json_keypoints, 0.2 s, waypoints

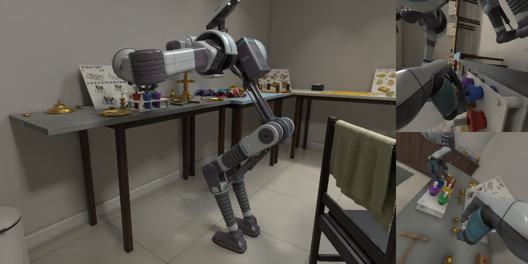R 614 46 998, 0 0 -100, 20 98 0, 12, tips 21 35 153, 23 81 155, 9 54 92. L 484 291 940, 61 -44 -66, 48 87 -13, 2, tips 24 -40 134, 27 -69 136, 9 -55 85. Base. Camera -654 1268 1047, 60 -77 -24, -79 -61 0
{"right": {"points": [614.2, 45.3, 1117.9, 611.3, 30.1, 997.9, 617.5, 61.0, 998.0], "thumb": [21.3, 35.4, 152.9], "index": [23.0, 80.6, 155.0], "middle": [8.9, 54.0, 92.5]}, "left": {"points": [410.7, 343.2, 1019.2, 489.0, 300.4, 938.2, 478.4, 281.3, 941.1], "thumb": [24.4, -39.6, 133.6], "index": [27.2, -69.3, 136.2], "middle": [8.6, -54.8, 84.7]}, "base": [0.0, 0.0, 0.000]}

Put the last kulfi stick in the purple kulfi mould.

{"right": {"points": [614.3, 45.3, 1117.7, 611.4, 30.0, 997.6, 617.7, 61.2, 997.7], "thumb": [21.1, 35.7, 152.9], "index": [23.0, 81.2, 154.3], "middle": [8.8, 54.1, 92.6]}, "left": {"points": [411.2, 343.3, 1019.4, 490.8, 302.7, 938.1, 477.7, 279.1, 941.7], "thumb": [24.4, -35.6, 133.6], "index": [26.2, -77.3, 136.2], "middle": [8.7, -54.8, 87.7]}, "base": [0.1, 0.1, 0.000]}
